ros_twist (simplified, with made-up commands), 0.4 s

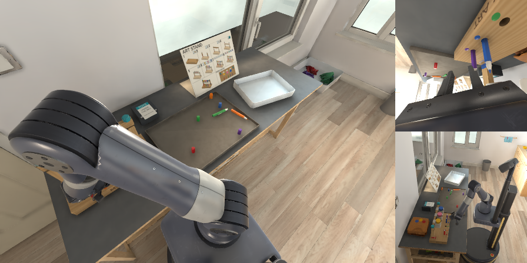R 407 188 137, 38 -60 -70, 71 68 -20, 36. Base. Camera 4 117 784, 51 -31 -80, -52 -86 0

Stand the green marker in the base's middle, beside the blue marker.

twist: {linear: {x: 0.048, y: -0.280, z: -0.010}, angular: {x: 0.25, y: 0.52, z: -0.78}}
gripper: {position: 0.036}
cmd_vel: {linear: {x: 0.000, y: 0.000}, angular: {z: 0.000}}
